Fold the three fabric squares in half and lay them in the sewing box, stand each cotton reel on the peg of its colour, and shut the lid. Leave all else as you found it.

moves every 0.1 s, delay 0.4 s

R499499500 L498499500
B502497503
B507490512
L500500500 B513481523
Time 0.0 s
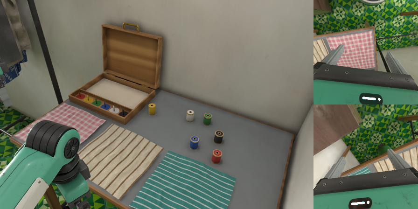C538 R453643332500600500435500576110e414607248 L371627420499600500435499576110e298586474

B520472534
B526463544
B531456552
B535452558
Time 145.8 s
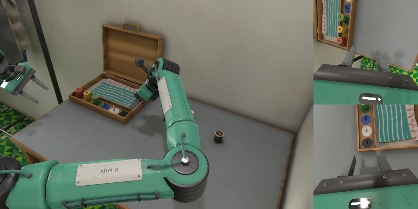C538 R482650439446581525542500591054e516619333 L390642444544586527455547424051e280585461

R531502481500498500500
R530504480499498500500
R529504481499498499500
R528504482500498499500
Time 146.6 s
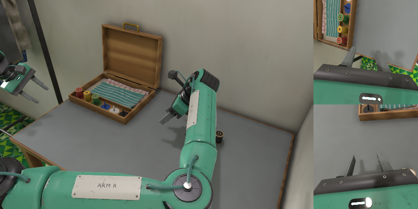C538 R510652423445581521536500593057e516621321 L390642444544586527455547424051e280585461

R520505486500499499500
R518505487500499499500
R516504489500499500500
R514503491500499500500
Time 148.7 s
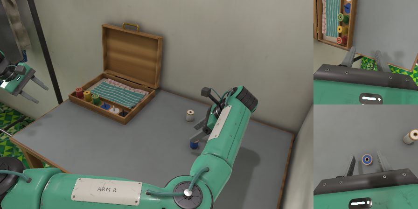C538 R533659409444581518532501595057e515623319 L390642444544586527455547424051e280585462

R499515499
R499515500500500500497
R499511499
R499507499
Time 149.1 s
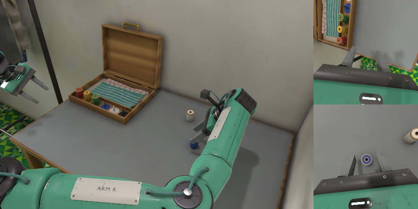C538 R533662409445581519532500595053e515623318 L390642444544586527455547424051e280585461

R499503500
hold
hold
hold
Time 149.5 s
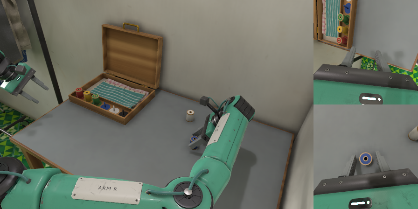C538 R533668409444581519532500595050e515624318 L390642444544586527455547424051e280585461

R499499499500500500496
hold
R498498499500500500496
hold
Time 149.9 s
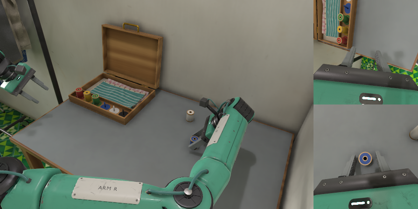C538 R533669409444581519532500595050e515624318 L390642444544586527455547424051e280585461

R499498499500500500496
hold
R499499500500500499496
hold
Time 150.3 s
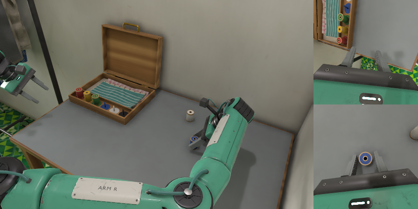C538 R533669409444581519532500595042e515624318 L390642444544586527455547424051e280585461

R499498499500500500496
hold
R499499500500500500496
hold
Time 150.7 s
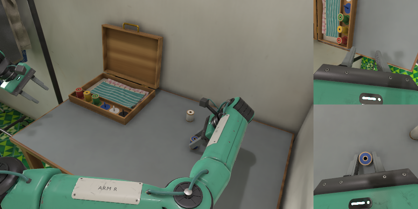C538 R533669409445581519532500595034e515624318 L390642444544586527455547424051e280585461

R498499499500500500496
hold
hold
hold
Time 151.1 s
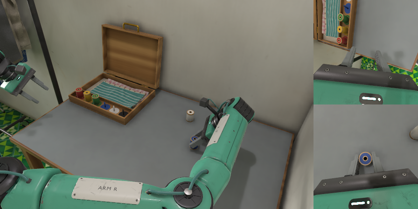C538 R533669409444581519532500595030e515624318 L390642444544586527455547424051e280585461

R499497500
R499496500
R499493500
R499490499
R499487499
R499485499
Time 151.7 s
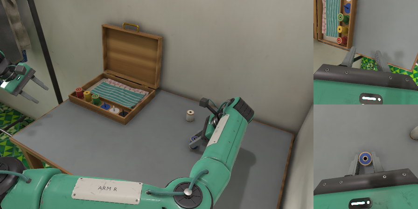C538 R533669409444581519532500595030e515624318 L390642444544586527455547424051e280585461

R498482500
R497481501
R494478502
R491476504
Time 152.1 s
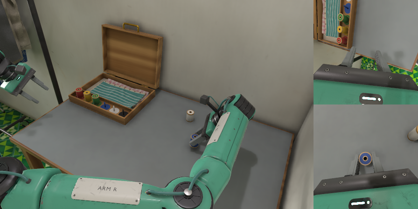C538 R533665409444581519532500595030e515623318 L390642444544586527455547424051e280585461

R487479507
R484484508500501500500
R482489510500502500500
R480493511501502500500
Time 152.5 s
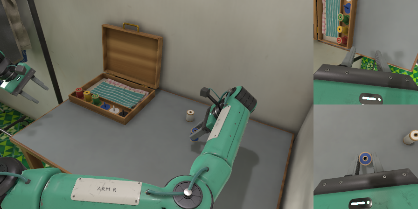C538 R532656410444581519532500595030e515622319 L390642444544586527455547424051e280585461

R477496512501502500500
R475497513500502500500
R473497515500502500500
R470497517500503500500
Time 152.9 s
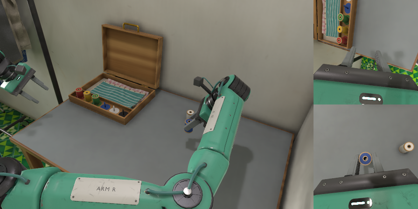C538 R525651414445581519534500594030e515621320 L390642444544586527455547424051e280585461

R468497518500503500500e500495507
R466497519501502500500
R465497519501502500500
R466499519500503500500
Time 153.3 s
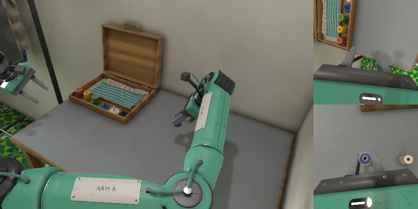C538 R514650420445581521537500593030e516621321 L390642444544586527455547424051e280585461

R466498520500503500500
R466498519500502500500
R467498518500502500500
R467499518501503500500
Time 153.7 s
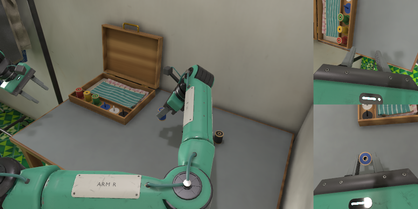C538 R500649429446581524540500592030e516620325 L390642444544586527455547424051e280585461

R468499518e499493517
R468499517500502501500
R469499517500502500500
R470501517500502500500
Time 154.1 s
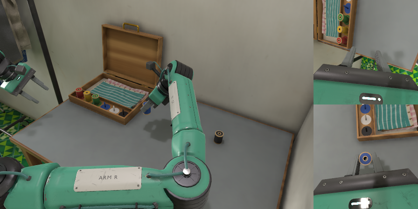C538 R485649437447581525543500590030e516619332 L390642444544586527455547424051e280585461

R470501516501502500500
R471501516
R473501515500502500500
R474501515
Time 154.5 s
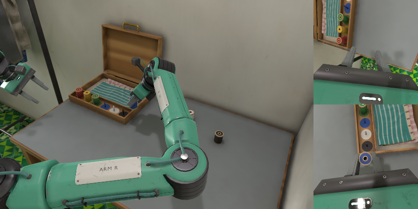C538 R472650445448581527546500589030e515616340 L390642444544586527455547424051e280585461

R476501513500501500500
R477501512501502500500
R478502511e496496517
R480502511500501500500e495495519
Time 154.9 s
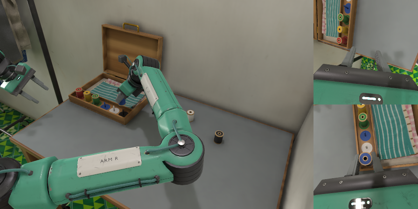C538 R460651452449581528549501587030e514615348 L390642444544586527455547424051e280585461

R483503510e496496515
R484505508
R486506506
R488506505
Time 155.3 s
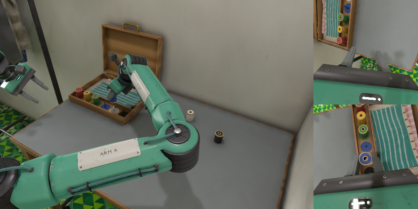C538 R451652458449581530550500586030e512613355 L390642444544586527455547424051e280585461

R490505505
R492504504
R494502502
R497501501
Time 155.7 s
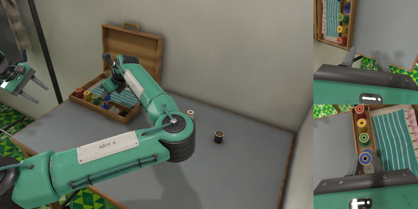C538 R444655461449581529551501586030e511613360 L390642444544586527455547424051e280585462

R498500500
hold
hold
hold
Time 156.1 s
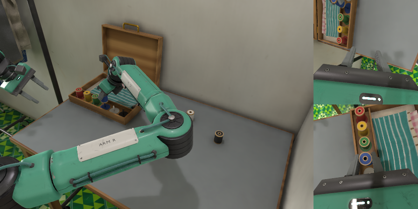C538 R442657463449581529551501586030e510614363 L390642444544586527455547424051e280585462

R500500499
R500503499
R499506499
R499507499
R499508500
R499509500
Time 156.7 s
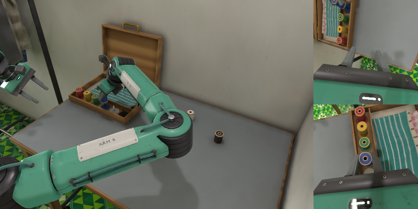C538 R442657463449581530551501586030e510614363 L390642444544586527455547424051e280585462

R499509499
R499508499
R499506499
R499504499
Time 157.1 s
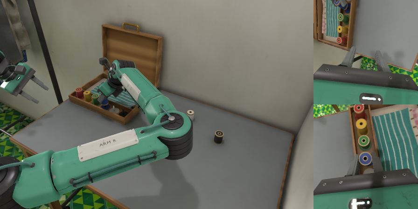C538 R442661463449581529551501586030e511616363 L390642444544586527455547424051e280585462

R499502499
hold
hold
hold
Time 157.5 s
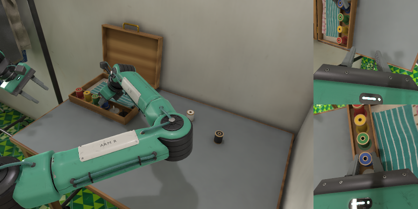C538 R442665463449581529551501586030e511617363 L390642444544586527455547424051e280585462

R500498500500500499510
R500498500500500499509
hold
hold
hold
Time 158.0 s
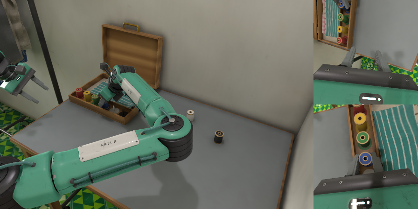C538 R442665463449581529551501586030e511617363 L390642444544586527455547424051e280585462

hold
R499497499
R500493498
R501489498
R502486498
R504484497
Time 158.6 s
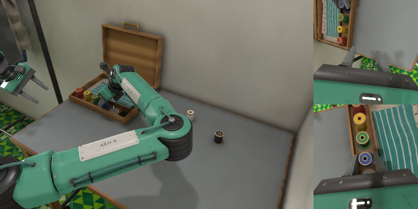C538 R442665463450581529551500586039e511617363 L390642444544586527455547424051e280585462

R506484495500501500503
R509487495
R512489495500502500506e502497492
R518490495500503500500e503496488
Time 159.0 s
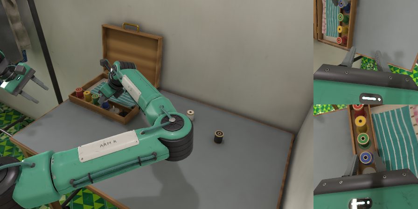C538 R443659462450581529551500586039e511615361 L390642444544586527455547424051e280585462

R523491494500503500503e504499485
R528491494500503500500e504501485
R533491495500504500504e504502484
R538492495500504500500e503501486
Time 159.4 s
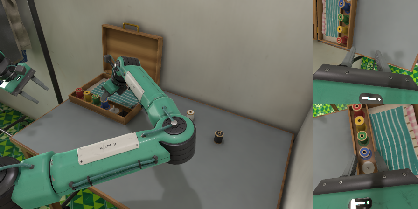C538 R449655460451581531553500585045e512614357 L390642444544586527455547424051e280585462

R541493494500503500503
R544493494500504500500
R544495495500504500500
R543497494500504500500
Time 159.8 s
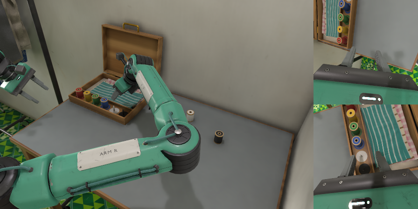C538 R464651458452581534558500582052e514614349 L390642444544586527455547424051e280585461

R540498494500504499500
R538499494500504499500
R537500494500504500500e501501495
R536502493500504500500e501500496
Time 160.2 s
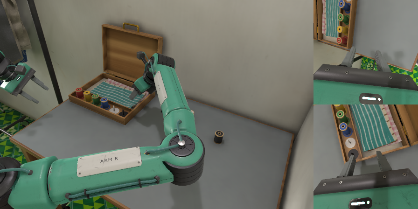C538 R483650456453581537562501578055e515616343 L390642444544586527455547424051e280585461

R535503493500504499500e500499495
R533505494500504499500
R533504494500503500500
R532505494500503500500
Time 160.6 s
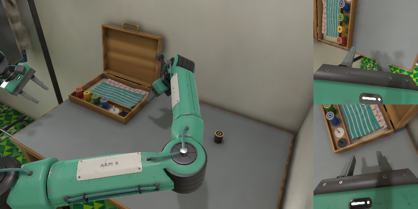C538 R500650454456581539567501574055e516617339 L390642444544586527455547424051e280584462

R529506494500503499500
R526506494500503499500
R525506495500503500500
R522506496500503500500
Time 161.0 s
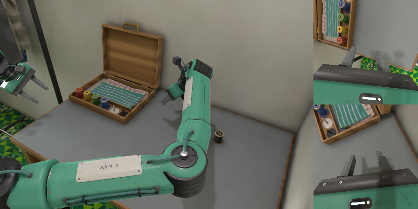C538 R515653451458581541570501571055e516618338 L390642444544586527455547424051e280585461

R519506496
R516505496500502499500
R513504497
R508502497500501500500
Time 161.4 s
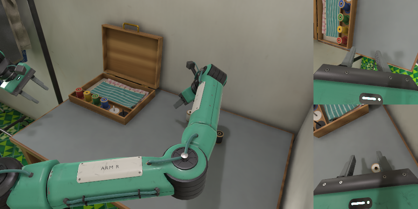C538 R526656449460581543573500568055e516619338 L390642444544586527455547424051e280585461

R505501498
R502500499
hold
hold
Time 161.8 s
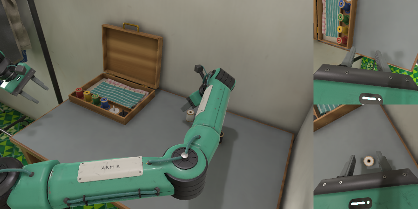C538 R533658448461581544575500566055e516620339 L390642444544586527455547424051e280585461

R499502499
R499506499
R499510499
R499512500500500500496
R499514500
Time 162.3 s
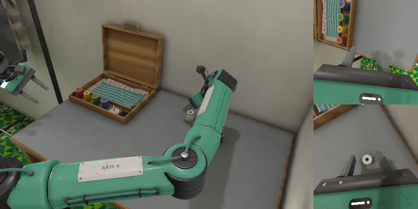C538 R533659448461581544575500566055e516620339 L390642444544586527455547424051e280585461

R499514499
R499511499
R499508499
hold
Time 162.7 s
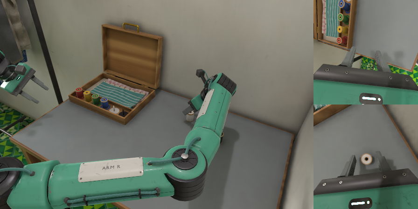C538 R534664448461581544575501566051e516622339 L390642444544586527455547424051e280585461

hold
hold
R498499499500500499496
hold
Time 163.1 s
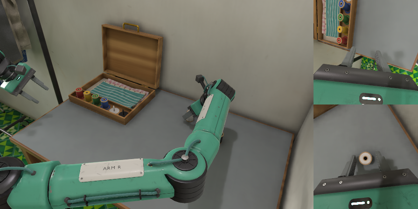C538 R534669448461581544575501566051e516623339 L390642444544586527455547424051e280585461

R499498499500500500496
R499498500
R499498500501500500496
hold
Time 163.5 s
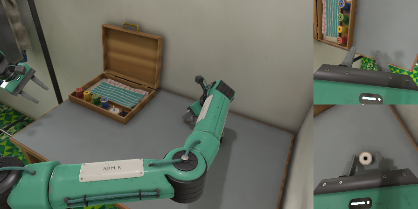C538 R533669448461581544575500566047e516623338 L390642444544586527455547424051e280585461

R499499499500500500496
Re499495503
R498499500500500500496
hold
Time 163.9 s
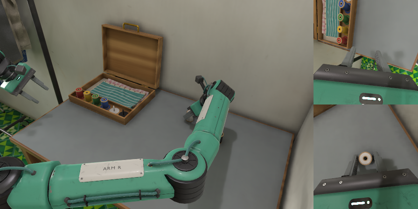C538 R534669448461581544575500566040e516623338 L390642444544586527455547424051e280585461

R499498499500500500496
hold
R499498499500500500496
hold
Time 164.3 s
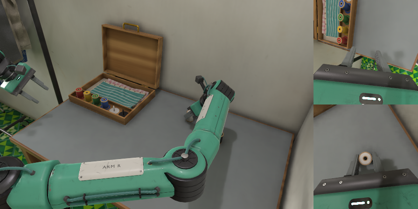C538 R533669448461581544575500566032e516622339 L390642444544586527455547424051e280585461

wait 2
R499497499
R499494499
R498491500
R498488500
R499484500
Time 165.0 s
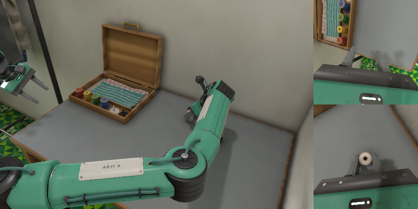C538 R534669448461581544575500566030e516622338 L390642444544586527455547424051e280585461

R499482499
R497479499
R494476500
R488475500500499500500
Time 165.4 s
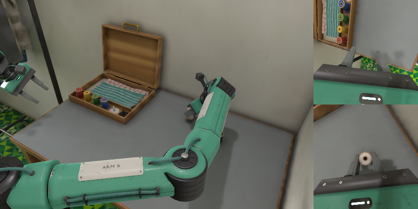C538 R534664448461581544575500566030e516621339 L390642444544586527455547424051e280585461

R482476500500498500500
R478483500500498500500
R476490501500497500500
R472494501500496500500
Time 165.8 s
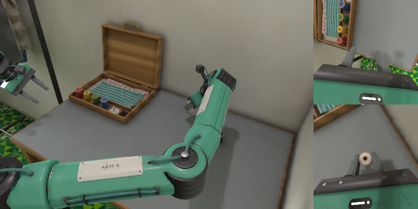C538 R531655448461581544574500567030e516618338 L390642444544586527455547424051e280585461

R467496502500495500500
R463496502500494500500
R461497502500494500500
R460497502500495500500e500498503
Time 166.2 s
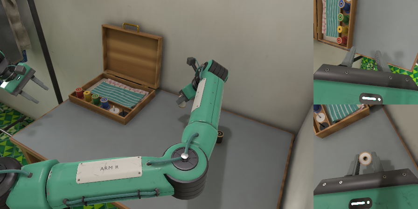C538 R521650449459581542572500570030e516618337 L390642444544586527455547424051e280585461

R458497502500495500500e499495503
R459498501500495500500
R460499501500495500500
R461498500501495501500
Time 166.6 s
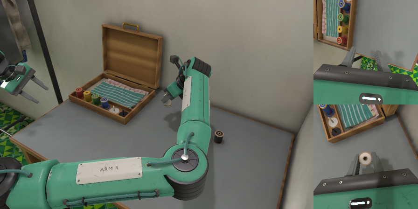C538 R505650450456581538566500575030e516617337 L390642444544586527455547424051e280585462

R461500499501495501500
R462501498500496500500
R463501498500496500500
R464501499500496500500
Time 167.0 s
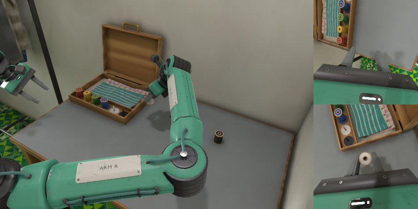C538 R488649450453581535560500580030e516617338 L390642444544586527455547424051e280585461

R467502500500497500500
R470503503500497500500e498494514
R474503505500497500500e498496515
R477503507500498500500e498498515
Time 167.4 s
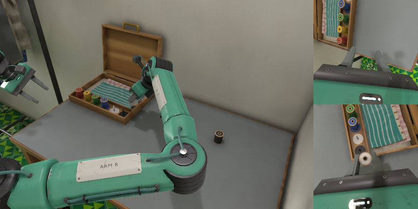C538 R472650450451581532555500584030e515617340 L390642444544586527455547424051e280585461

R480505508500499500500
R483505509
R485507508
R488506506
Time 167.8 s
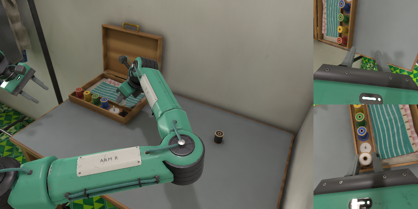C538 R461652452450581530552500586030e515615346 L390642444544586527455547424051e280585462

R490505504
R493503503
R495502502
hold
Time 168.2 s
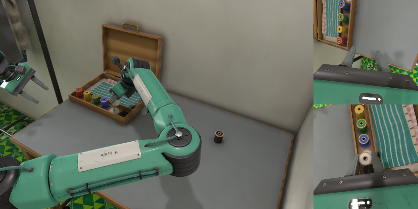C538 R454655456450581530551500586030e514615351 L390642444544586527455547424051e280585462

hold
hold
R499500499
R498503500
